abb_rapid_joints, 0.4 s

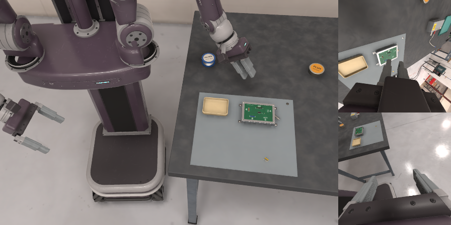R joints 9 5 37 127 85 49 14, 329 -61 184, 17 73 -66, 97 -23 0, 94. L joints 100 -4 54 114 122 28 -63, 92 542 143, 32 53 -79, 31 72 62, 20. Torso joints 718. Camera 809 336 999, -55 -6 -83, 0 100 -6
T_ROB_R: MoveAbsJ [8.8,5.2,37.3,126.6,85.0,48.6,14.4], vmax, fine, tool0;
T_ROB_R: g_MoveTo 94.0;
T_ROB_L: MoveAbsJ [99.5,-3.9,54.5,114.3,121.6,28.3,-62.9], vmax, fine, tool0;
T_ROB_L: g_MoveTo 19.6;
Set_torso [718.0];

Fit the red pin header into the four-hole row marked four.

T_ROB_R: MoveAbsJ [8.9,5.2,37.3,126.6,84.9,48.6,14.4], vmax, fine, tool0;
T_ROB_L: MoveAbsJ [82.0,-6.0,71.2,92.8,125.0,8.4,-93.3], vmax, fine, tool0;
